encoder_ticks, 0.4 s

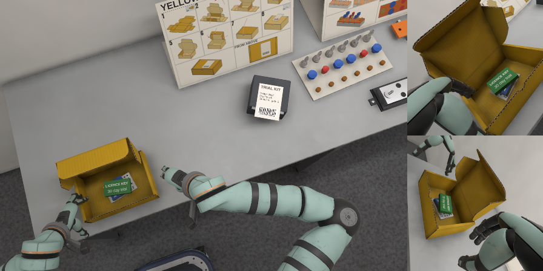R joints 51 76 -39 134 87 -75 56, 422 -182 1009, 3 2 -100, 81 58 4, 30, tips 13 18 105, 17 61 105, 4 61 105. L joints 46 39 -36 129 81 -121 105, 421 83 966, -10 -16 -98, -98 16 8, 81, tips 12 11 103, 18 -88 105, 3 -90 105. Torso joints 260. Base. Camera 271 -212 1932, 26 -9 -96, -32 -95 0
2629,2910,1603,3569,3038,1200,2687,30,13,18,105,17,61,105,4,61,105,2574,2486,1637,3519,2971,674,3240,81,12,11,103,18,-88,105,3,-90,105,260,0,0,2048

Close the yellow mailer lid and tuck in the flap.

2876,2709,1447,3559,3053,900,3143,31,13,18,105,17,61,105,4,60,104,2458,2538,1865,3383,3165,858,3038,81,12,11,103,18,-89,105,3,-90,105,259,0,0,2048
